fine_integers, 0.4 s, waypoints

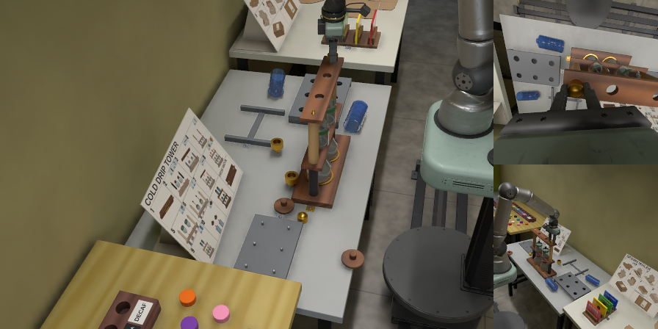R 435 -56 350, 0 0 -100, -22 98 0, 31. Camera 178 1348 1217, 28 -69 -67, -95 -30 -8
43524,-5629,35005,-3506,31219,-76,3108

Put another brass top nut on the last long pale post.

43533,-5534,34947,-2100,31336,1,3
